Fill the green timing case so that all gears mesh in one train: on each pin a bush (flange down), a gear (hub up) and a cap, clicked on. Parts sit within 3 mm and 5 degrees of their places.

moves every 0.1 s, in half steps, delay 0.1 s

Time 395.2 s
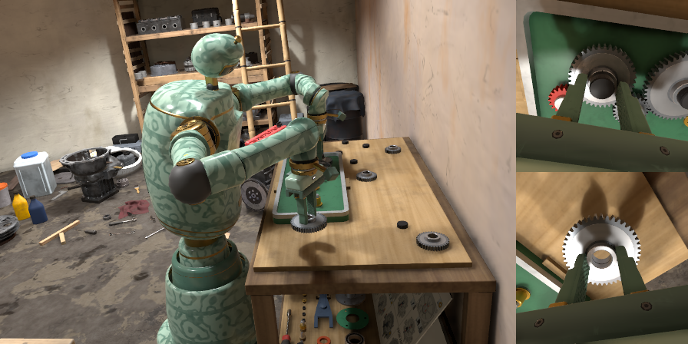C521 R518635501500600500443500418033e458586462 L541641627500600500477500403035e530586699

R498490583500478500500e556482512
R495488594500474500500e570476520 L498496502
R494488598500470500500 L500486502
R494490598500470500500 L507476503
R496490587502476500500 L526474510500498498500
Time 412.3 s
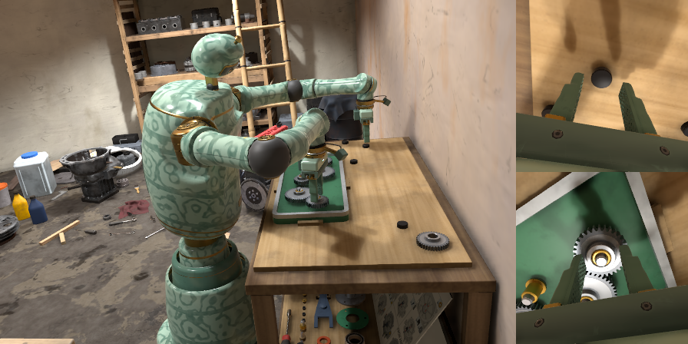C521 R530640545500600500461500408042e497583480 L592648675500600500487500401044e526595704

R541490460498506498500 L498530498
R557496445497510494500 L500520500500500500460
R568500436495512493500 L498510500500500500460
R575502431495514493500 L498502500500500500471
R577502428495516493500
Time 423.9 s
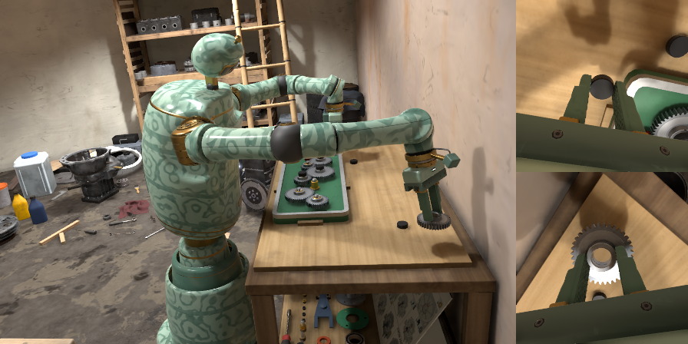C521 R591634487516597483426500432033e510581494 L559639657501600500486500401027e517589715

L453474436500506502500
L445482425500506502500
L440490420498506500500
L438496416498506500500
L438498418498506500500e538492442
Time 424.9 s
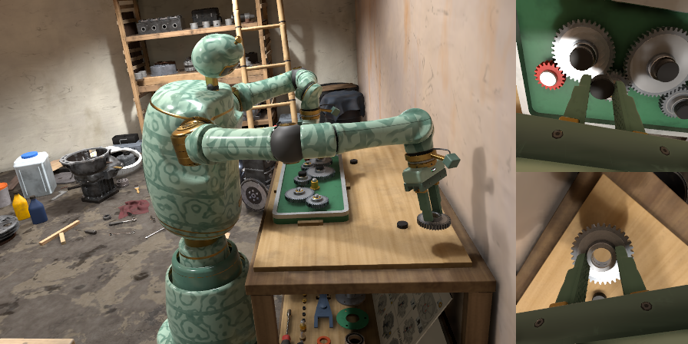C521 R591634487516597483426500432033e510581494 L534635620501600501477501403027e533581691

hold
L498498500
hold
L496498499
L485500494
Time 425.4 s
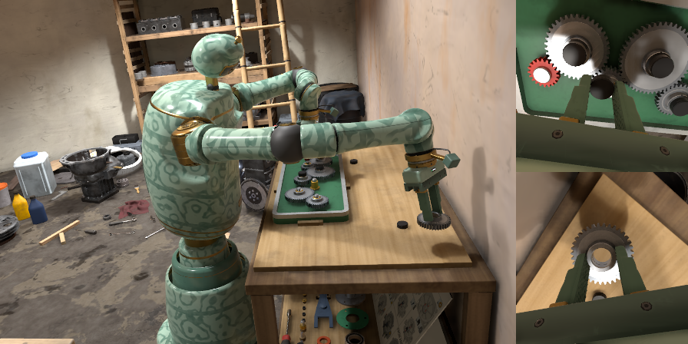C521 R591635487516597483426500432033e510581494 L533635619501600500477501403027e533581691

L476502489
L476510489
L483518492
L492518497
L496514501
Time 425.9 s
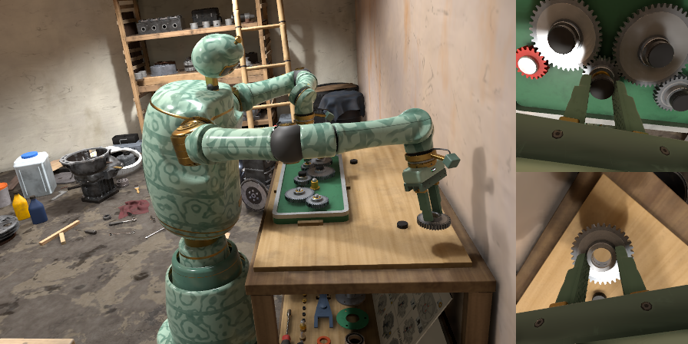C521 R591635487516597483426500432033e510581494 L529638617501600500477501403027e535582688

L496516501
L498520500
L498522500
L498522500
L496522501
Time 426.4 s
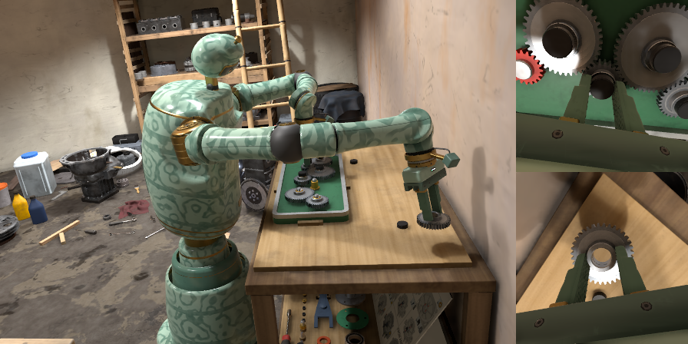C521 R591634487516597483426500432033e510581494 L529641617501600500477501403027e535584688

hold
L496512501
L496506501
L496504499
hold
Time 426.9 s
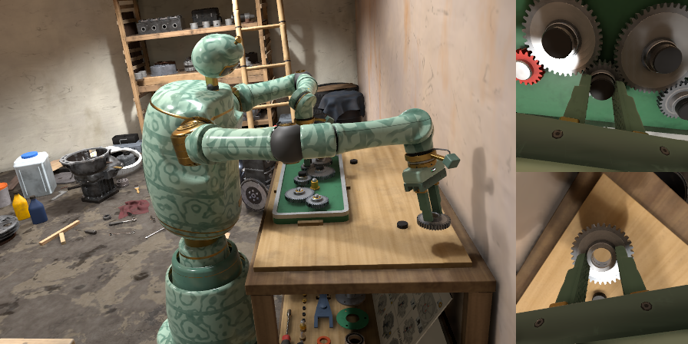C521 R591635487516597483426500432033e510581494 L529641617501600500477501403027e535584688

hold
hold
L496498499e500510502
L496494499e500506500
hold
hold
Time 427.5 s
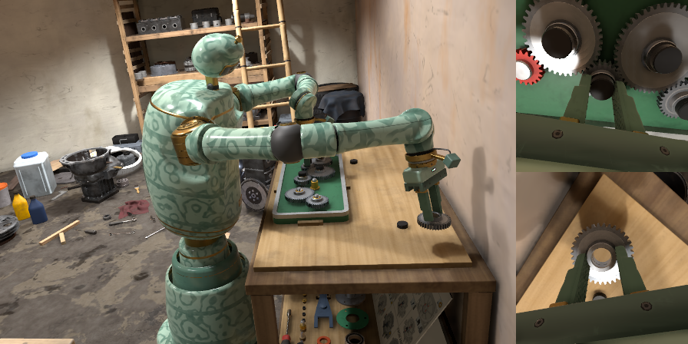C521 R591634487516597483426500432033e510581494 L529641617501600500477501403027e535585688

R492496511 L496496499500502502510
R482494527500502500500 L496498499500502502508
R470492547500506500500 L498500500
R461494566500508500500
R450494578500510500500
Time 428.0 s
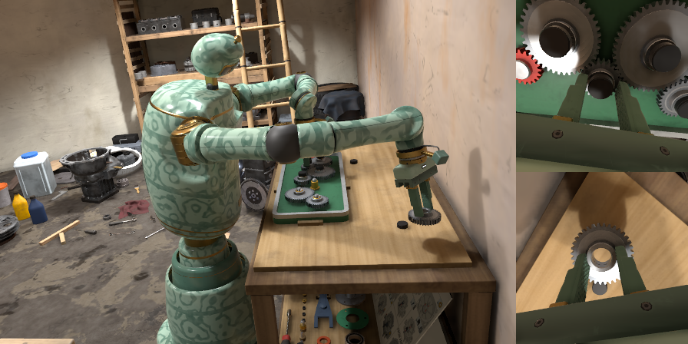C521 R586634495515597482424500435033e508580491 L529641617500600501477501403035e535585688

R446492587500512500500 L498496500
R444492591500512500500e495496495 L498486502
R444492591500514502500 L501478506
R444494591500514502500 L511474519
R444492591502514500500 L523476537500498500509
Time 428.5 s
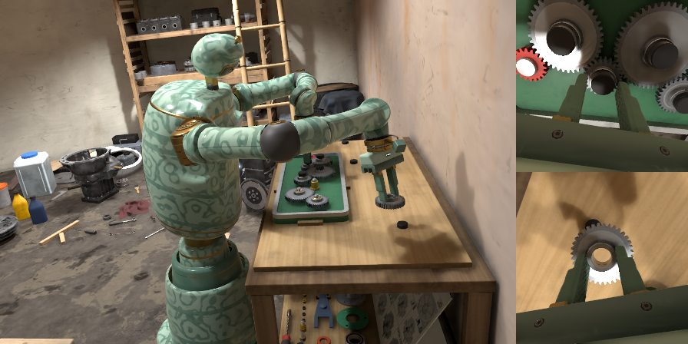C521 R572633518513597480417500444033e505578488 L529638618500600500477500403035e535583689

R443492593502516500500 L537482561
R445492593500516500500 L545488576500498500500
R445492593500514502500 L550492584500496498500
R444492591500514502500 L551496586
R444492591500514500500 L553498585500498500500
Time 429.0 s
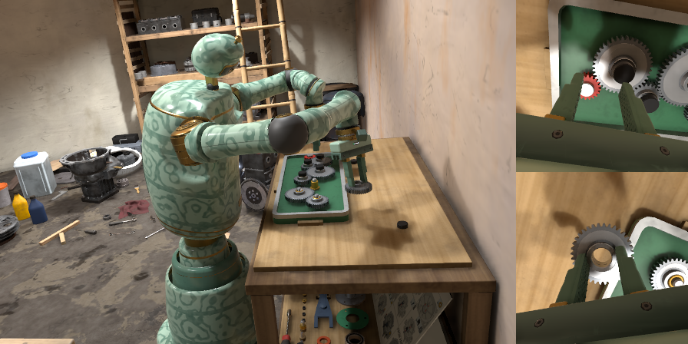C521 R555632546510597478410500457033e511576497 L542635639500600500479500402044e523584708

R446494590500512500500 L553498585500496500500
R449494584500510500500e529506548 L553498585
R454494573500508500500e527510549 L553500585502496500500
R467494553500506502500e519506538 L552500583502496500500
R480496533500504502500e512502525 L552498583502496498500
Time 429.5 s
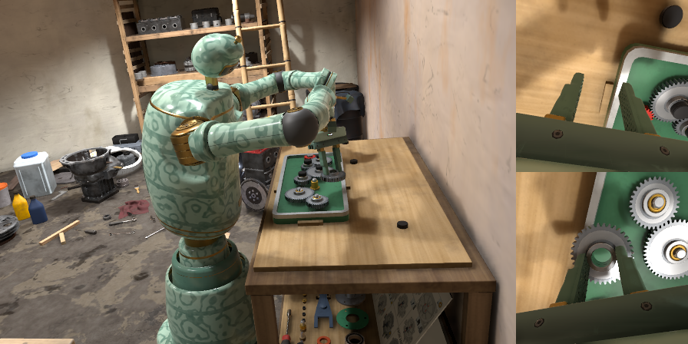C521 R543631565508597477406500465033e517577507 L555635661500600500482500402044e514586718

R490496516e506502511 L553500585502496498500
Re500498502 L552502583500496500500
L552508581
L547514578502498498500
R498498500 L537524563
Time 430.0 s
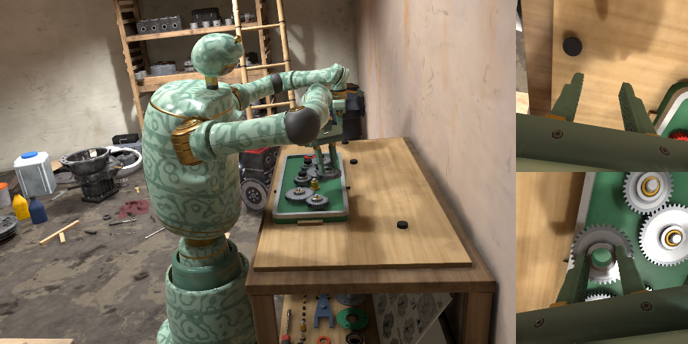C521 R541631568508597477406499466033e518577511 L569636684499600499485499401044e509588722

L529528546502498498500
L518530526
L508526511
L503514504
hold
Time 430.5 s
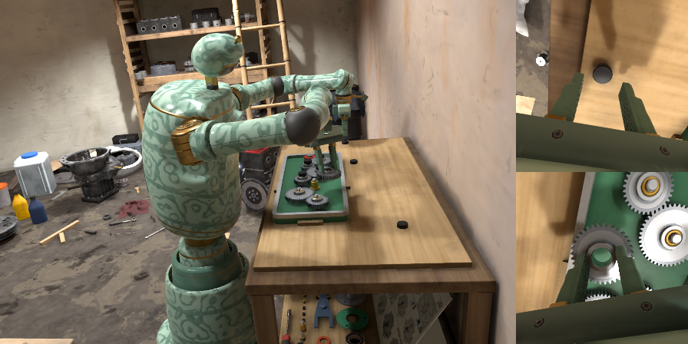C521 R541631568507597477406499466033e518577511 L575644694500600500486500401044e509592722

L500498498
hold
hold
hold
R487496508500498500500 L498506500
R472496518500496500500 L498518498
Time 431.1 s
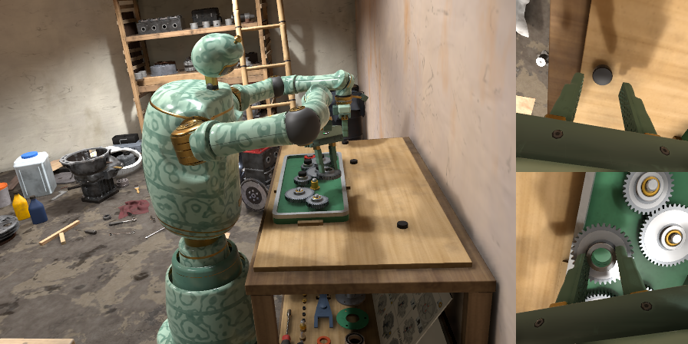C521 R541631568507597477406499466033e518577511 L575644693500600500486500401044e509592722

R458498530500492500500 L496530499
R450502535500490500500 L496536499
R463512527500492500500 L498530500
R480522515 L498520500500498500460
R491522505 L500510498500498500460
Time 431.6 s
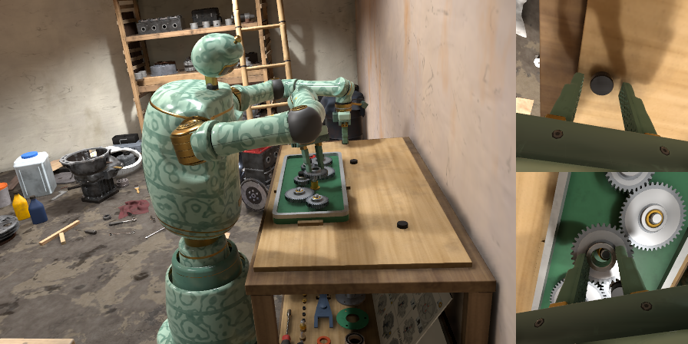C521 R531633575509597478408500460033e520578515 L575651693500600500486500401044e509594722

R496518501 L498502500500500500465
R500516500
R500516500
R498514500
R498516500500500500510 L498498500
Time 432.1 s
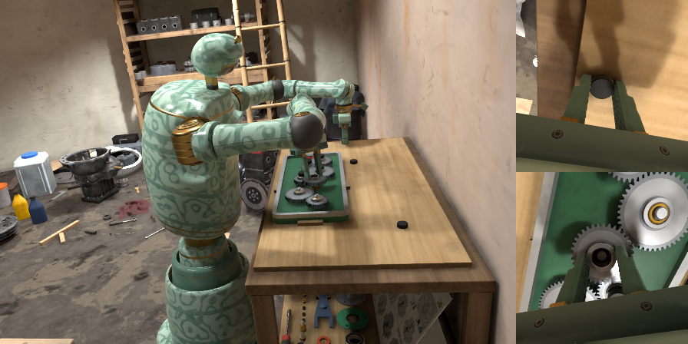C521 R531639576509597478408499460033e521582516 L575652693500600500487500401027e509595722

R500510500500500498508 L498488500
L500474500
R498498498500500500500 L500452500
L500438500
L498444500
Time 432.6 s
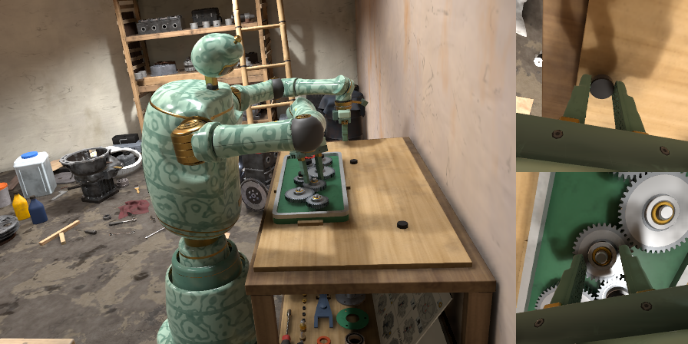C521 R531641575509597478408500460041e521584516 L575645693500600500487500401027e509592722

L498460498
L498480498
hold
hold
R498498500513500504500
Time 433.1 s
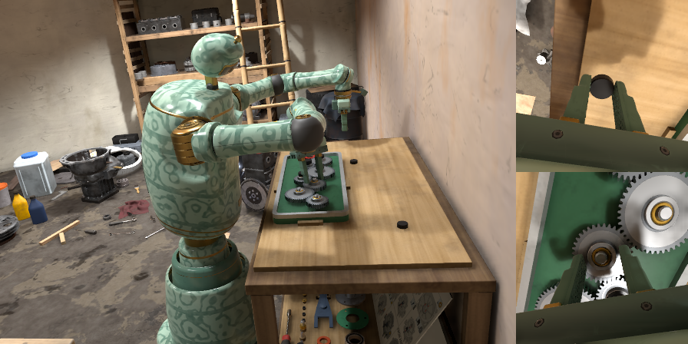C521 R531641575509597478408500460041e521584516 L574638693500600500487500401027e509590722

R498498500526500510500
R500500498528500512500
R500502498526500510500 L500498500
R498510500517500508500
R498518500
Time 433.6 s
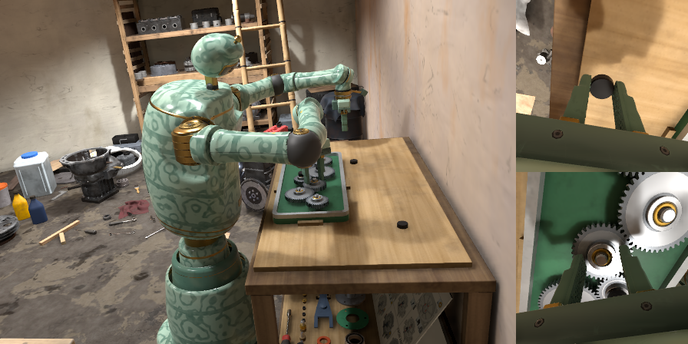C521 R531641575501600497408500460041e517591506 L575638693500600500487500401027e509590722

R500522500e500522500
R498522500
R498524500
R498522500
R498514500
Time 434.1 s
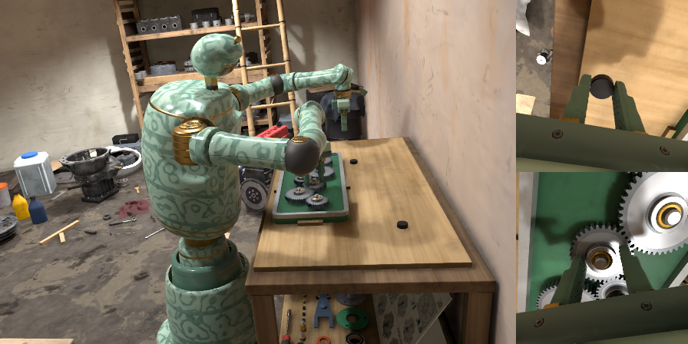C521 R530643575501600500408500460041e517594505 L574638693500600500487500401027e509590722

R498506500
R498504500
hold
hold
hold
R498492500 L494494489
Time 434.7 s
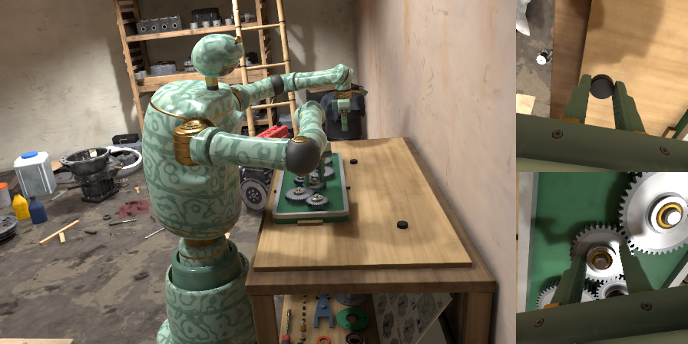C521 R530643575500600500408500460041e517594505 L575638693500600500487500401027e509590722

R500482498 L490488475500502500500
R507478489 L481484450
R517482475500498500503 L471486427500502500500
R532490457500494500500 L465492410500504500500
R546496439500492500500 L462496402500506500500
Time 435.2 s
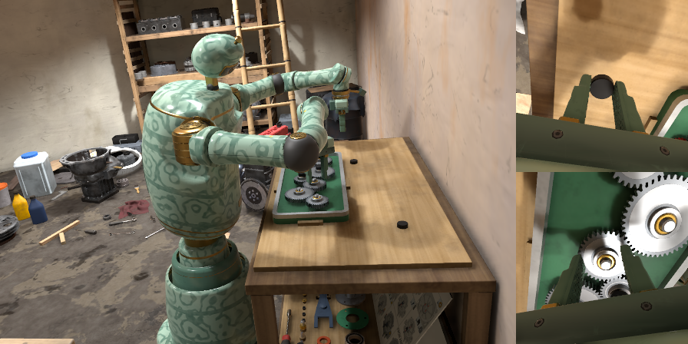C521 R535639570500600500409500458044e515590501 L569635677501600501485501401027e512589720

R554500428500488500500 L461498398
R557502421500484500500 L461498398498504502500
R559506419500484498500 L461498398498506502500
R559506421500484498500 L461498398498506500500
R559504421500482500500 L460500401498506500500
